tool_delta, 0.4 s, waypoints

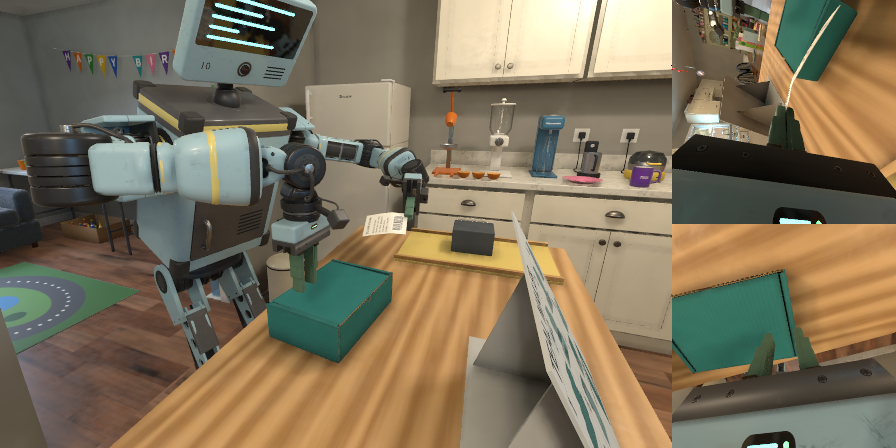R -59 286 568, 1 100 1, -49 1 -87, 28. L 188 254 877, -26 37 -89, 9 93 36, 0. Base. Camera 1274, 0 30 95, 100 1 0

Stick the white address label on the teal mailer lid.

R490463505500500441500 L535459613500528511500 B500500500
